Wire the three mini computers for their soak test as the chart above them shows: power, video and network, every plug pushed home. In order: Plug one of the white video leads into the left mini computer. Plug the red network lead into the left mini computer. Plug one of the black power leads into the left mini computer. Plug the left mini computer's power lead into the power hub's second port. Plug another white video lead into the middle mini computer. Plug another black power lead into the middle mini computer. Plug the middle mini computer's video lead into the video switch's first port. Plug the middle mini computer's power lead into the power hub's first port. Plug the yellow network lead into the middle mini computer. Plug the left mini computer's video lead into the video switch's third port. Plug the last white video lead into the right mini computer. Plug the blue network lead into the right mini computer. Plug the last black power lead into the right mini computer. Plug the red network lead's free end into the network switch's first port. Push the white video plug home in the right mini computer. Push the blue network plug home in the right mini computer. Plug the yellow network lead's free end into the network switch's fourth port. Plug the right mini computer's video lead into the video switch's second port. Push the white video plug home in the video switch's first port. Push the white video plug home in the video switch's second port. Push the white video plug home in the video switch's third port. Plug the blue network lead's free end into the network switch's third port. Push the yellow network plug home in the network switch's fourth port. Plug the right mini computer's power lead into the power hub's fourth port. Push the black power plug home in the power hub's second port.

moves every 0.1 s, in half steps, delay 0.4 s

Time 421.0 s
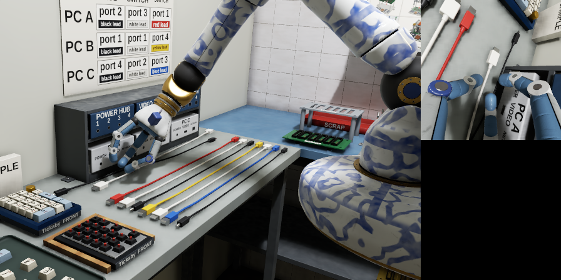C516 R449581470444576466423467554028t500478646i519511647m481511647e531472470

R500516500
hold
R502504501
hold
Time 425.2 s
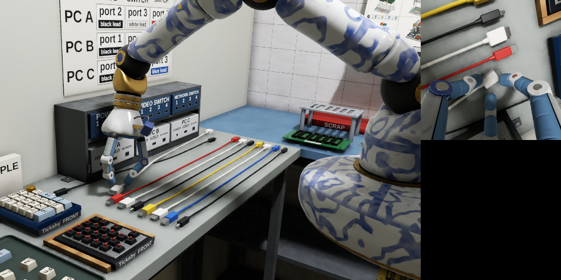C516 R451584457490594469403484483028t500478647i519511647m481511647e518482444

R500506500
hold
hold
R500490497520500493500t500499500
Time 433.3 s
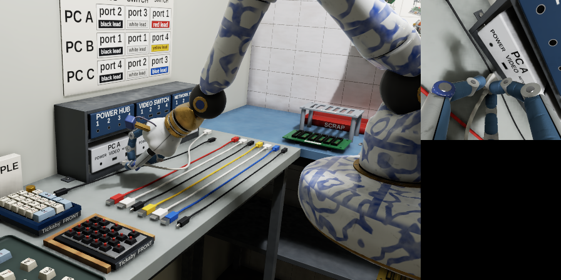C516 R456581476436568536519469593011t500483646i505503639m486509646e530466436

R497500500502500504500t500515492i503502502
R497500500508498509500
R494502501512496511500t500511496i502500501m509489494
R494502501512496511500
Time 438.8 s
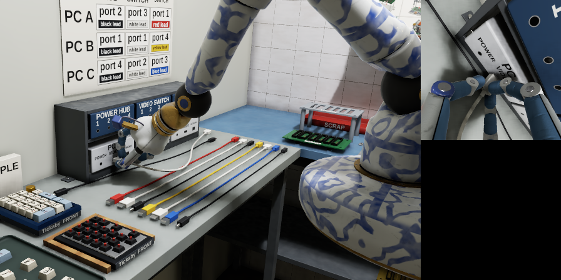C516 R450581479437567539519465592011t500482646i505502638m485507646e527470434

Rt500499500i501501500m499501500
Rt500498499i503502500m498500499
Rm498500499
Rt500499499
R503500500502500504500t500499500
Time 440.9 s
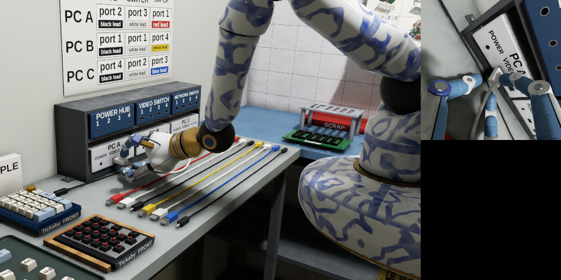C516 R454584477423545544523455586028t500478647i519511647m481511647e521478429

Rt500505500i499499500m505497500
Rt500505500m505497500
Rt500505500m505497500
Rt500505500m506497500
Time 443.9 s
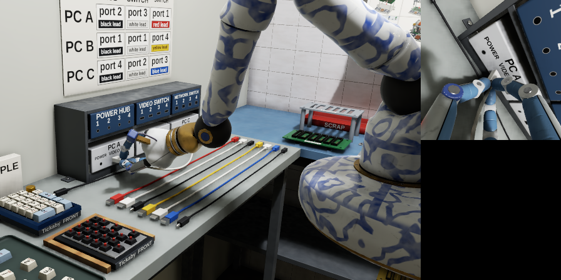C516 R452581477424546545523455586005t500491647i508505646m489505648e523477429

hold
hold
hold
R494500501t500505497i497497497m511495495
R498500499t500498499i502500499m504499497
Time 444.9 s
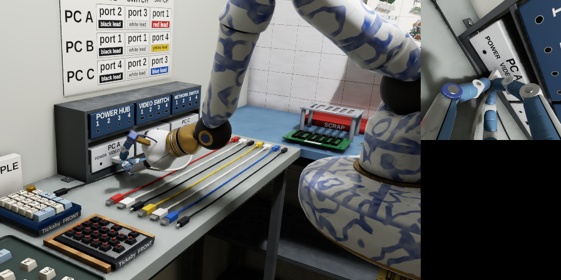C516 R452582477423546545523455586008t500488646i510506645m489506647e522477429

R513494492
R509494494
hold
hold
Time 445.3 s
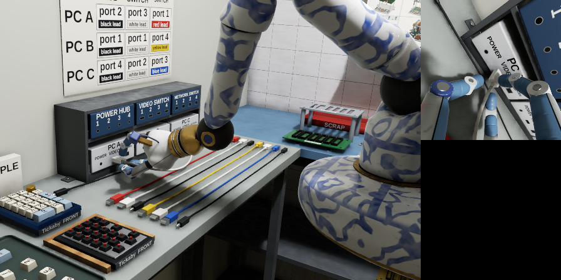C516 R453582476423546544523455586026t500480646i518511647m482510646e522477428

hold
R514490491498486496500t500495500i504502500m496502500
R524482481498470493500
R527480478494454491500m496502500
R519486474494446488500
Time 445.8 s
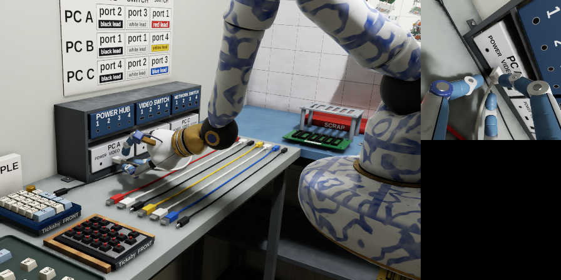C516 R455581475423546544523455586026t500479646i518511646m482511647e523476428

R513488472495440486500e528464569
R509488472496438485500e526472565
R504490471498438483500
R502494471500440483500
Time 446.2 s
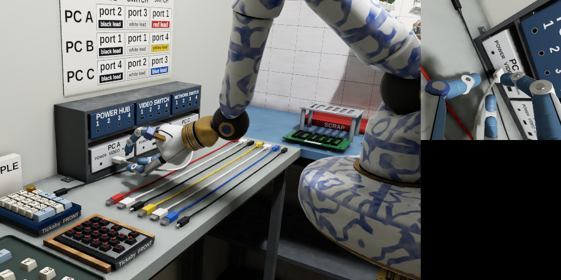C516 R459578471417550525500456590034t500475646i522512646m478512647e528468438

R497496470502440484500
R494498471504438485500e502504537
R494498475505438486500e494512525
R492500477506440485500e485518514
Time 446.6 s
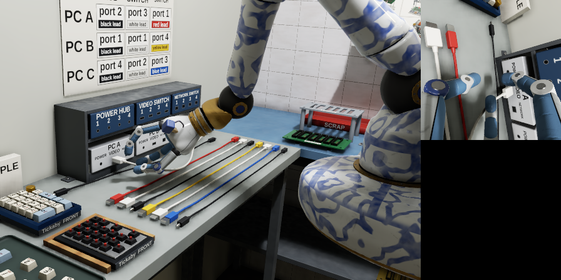C516 R460576463420559489459459582035t500474646i522513646m477513647e533464450

R490502477508440486500
R489504482510440487500
R490504487508448489500
R493504490508456493500
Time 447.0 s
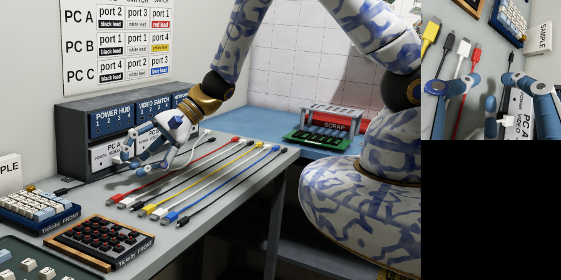C516 R459576457437567461426462555035t500474646i522513646m477513647e532465455

R498502493505474496500
R498500499
hold
hold
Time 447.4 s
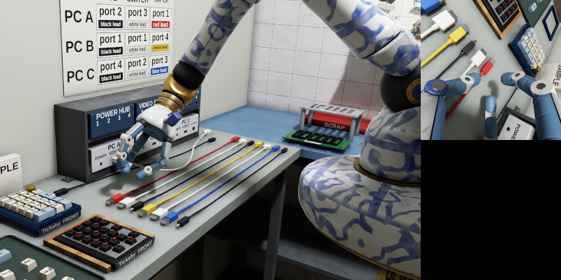C516 R458577453462574445408467519035t500474646i522513646m477513647e527471455

R492510497
R486520492
R483526492500498500500
R486526492
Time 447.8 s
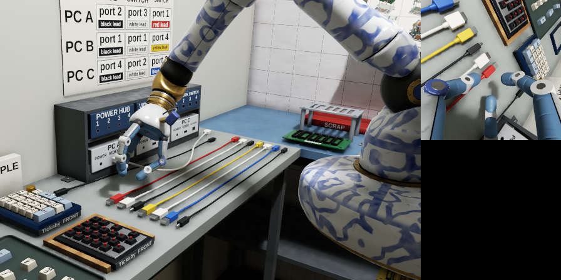C516 R458577452467576444406467511035t500474646i522513646m477513647e526472455

R489524494
R495522496
R498516499
R499510502
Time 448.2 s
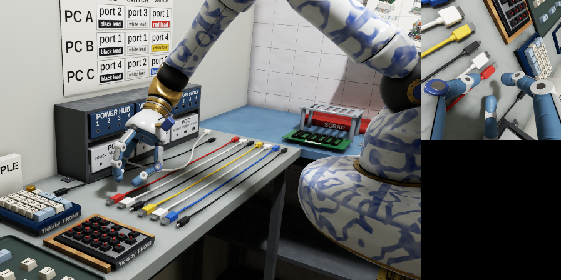C516 R455581451467576443406467511035t500474646i522513646m477513647e523476455

R494506505
R488502509
R486500509
R484500508
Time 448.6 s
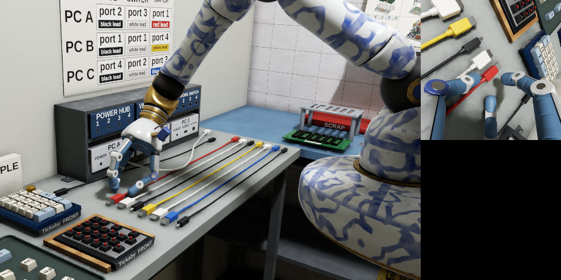C516 R454585450467576443406467511035t500474646i522513646m477513647e521479455

R484500508
R486498509
R491498506
R497498500503500500500
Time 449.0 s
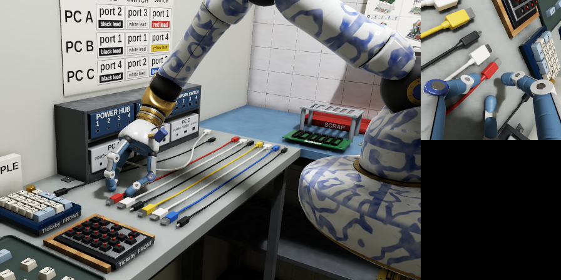C516 R451586452467576443406467511035t500475646i522513646m478513647e520481456

R500492493517500490500
R500484487532500481500
R500480480540500477500
R502486477541500476500
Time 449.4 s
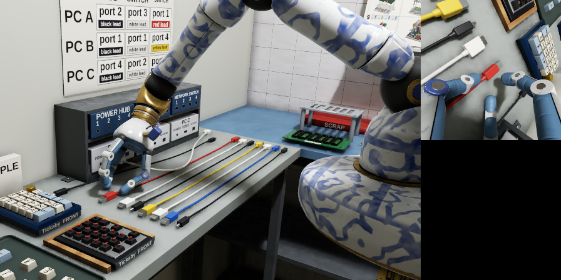C516 R449586453467576443406467511035t500475646i522513646m478513647e519482456

R502492474544500475500
R502496474541500479500
R502498481528500486500
hold
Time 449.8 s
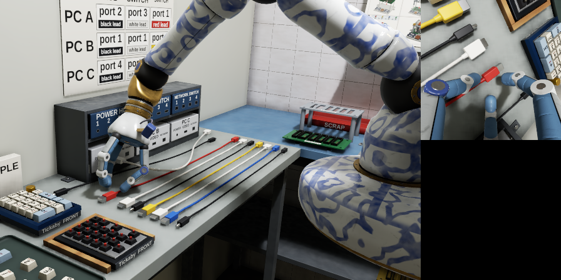C516 R449584451476588458403476505035t500475646i522513646m478513647e520479445

hold
hold
R496506499500508500500
R490512497500514500500
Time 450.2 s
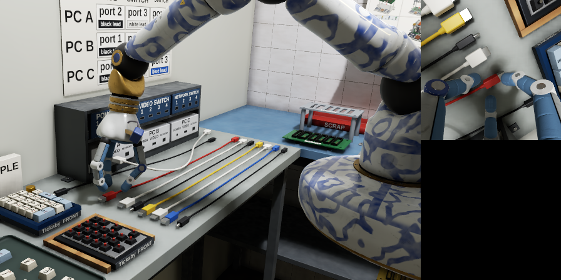C516 R450583447489598482401489501035t500475646i522513646m478513647e520480429

R491516498500512500500
R496514499
R500512500
R500510500
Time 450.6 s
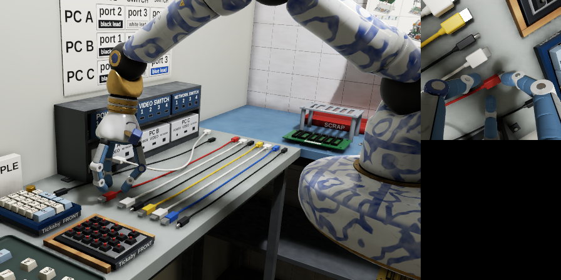C516 R450584447489598483401490504035t500475646i522513646m478513647e520481428

R502508501
R502506501
hold
Rt500501500i498499500m501499500
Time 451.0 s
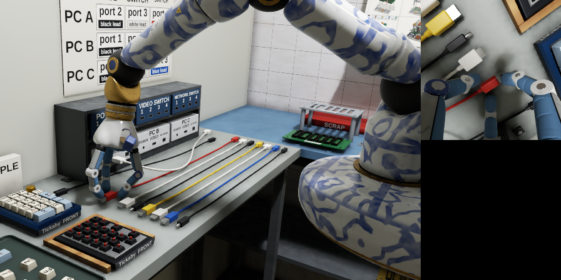C516 R449587446489598484401490508035t500475646i522513646m478513647e519483427

Rt500504500i496498500m503498500
hold
Rt500503501i496498500m503498501
Rt500503501i496498500m503498501
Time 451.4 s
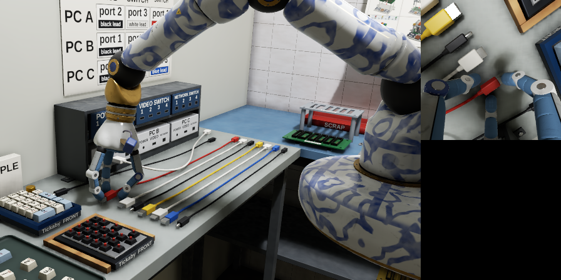C516 R449587446489598484401490508035t500475646i523513646m478513646e519483427

Rt500503501i501500500m503498501
Rt500504500i501501500m504497500
Rt500505500m504497500
Rt500505500m504497500
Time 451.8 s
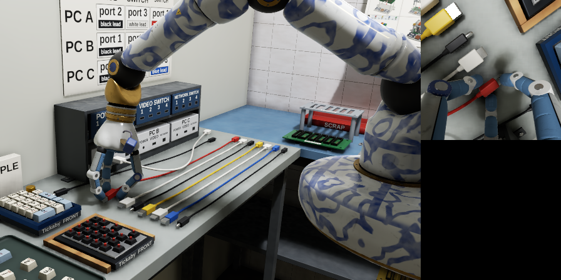C516 R449587447489598484401490508027t500479646i519511647m482511646e519483427

Rt500504500m504497500
Rt500501499i497498499m502498499
Rt500501499i496497499m503497498
hold
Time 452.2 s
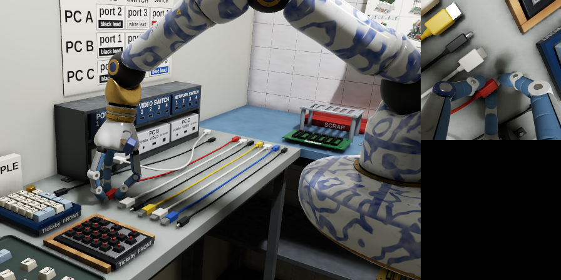C516 R449587447489598484401490508022t500483646i520511647m485509646e519483427

Ri497498499
hold
hold
R502502501487500508500
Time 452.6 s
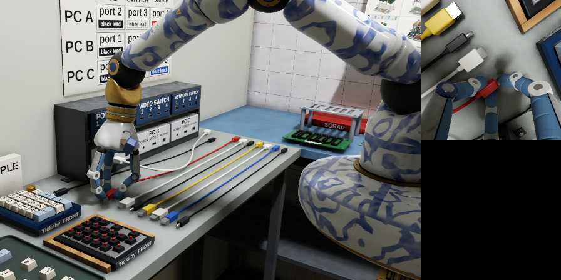C516 R449587447489598484401490508019t500485646i519511646m487508646e519483428

R502500504472500517500
R504500505465500523500i499499500m502498499
R504500505465500523500i499500500m501498499
R505502504465500523500
R505502504465500523500
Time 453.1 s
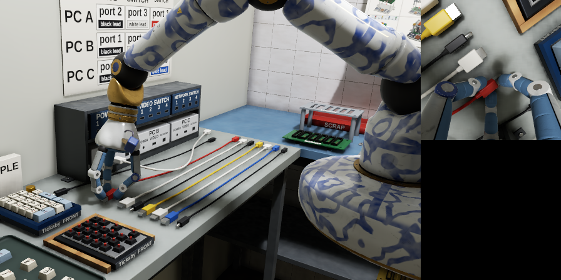C516 R449587447485596478401487509018t500485646i518510646m487508646e519482429

R504502505465500523500
R504502505466500525500
R504502505466500525500
R505504504465500523500
